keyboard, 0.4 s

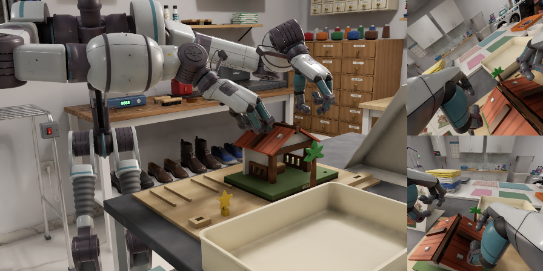R 135 242 988, 43 87 25, 53 -3 -84, 16, tips 24 32 133, 26 83 135, 9 54 90. L 292 210 1043, 6 99 -11, -49 12 86, 15, tips 24 -33 133, 26 -83 135, 9 -55 92. Camera 396, -1 24 97, 100 3 0

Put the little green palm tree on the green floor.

R> a20 r6 s5 k3 q4 j2 x2 middle 0 0 2 L> a10 r4 s41 i1 q6 j1
